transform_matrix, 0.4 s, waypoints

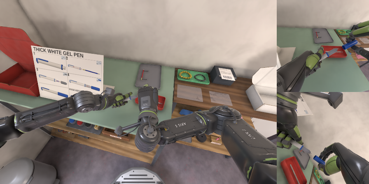R 430 -45 172, 70 -30 -65, 71 23 66, 11, tips 15 32 124, 24 58 125, 6 59 125, -10 43 56, -22 42 51. L 417 51 76, -17 -62 -76, -98 11 14, 0, tips 54 -100 78, 23 -46 56, 6 -44 53, -12 -42 47, -29 -42 44. Base. Head 0 49. Camera 100 1 569, 66 0 -76, 0 -100 0
right matrix: 0.051 0.714 0.698 0.430 0.927 0.226 -0.300 -0.045 -0.372 0.663 -0.650 0.172; gripper: 0.011; thumb: 0.015 0.032 0.124; index: 0.024 0.058 0.125; middle: 0.006 0.059 0.125; ring: -0.010 0.043 0.056; little: -0.022 0.042 0.051
left matrix: 0.005 -0.985 -0.175 0.417 -0.774 0.107 -0.624 0.051 0.633 0.138 -0.762 0.076; gripper: 0.000; thumb: 0.054 -0.100 0.078; index: 0.023 -0.046 0.056; middle: 0.006 -0.044 0.053; ring: -0.012 -0.042 0.047; little: -0.029 -0.042 0.044
base: 0.000 0.000 0.000
head: -0.001 0.854

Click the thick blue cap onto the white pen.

right matrix: 0.043 0.712 0.701 0.433 0.913 0.257 -0.317 -0.038 -0.405 0.654 -0.639 0.172; gripper: 0.000; thumb: 0.017 0.050 0.118; index: 0.022 0.050 0.122; middle: 0.005 0.050 0.121; ring: -0.010 0.041 0.057; little: -0.021 0.041 0.052
left matrix: 0.006 -0.983 -0.184 0.417 -0.770 0.113 -0.628 0.051 0.638 0.145 -0.756 0.076; index: 0.023 -0.047 0.055; middle: 0.005 -0.045 0.053; ring: -0.012 -0.043 0.046; little: -0.029 -0.043 0.043
head: -0.002 0.853
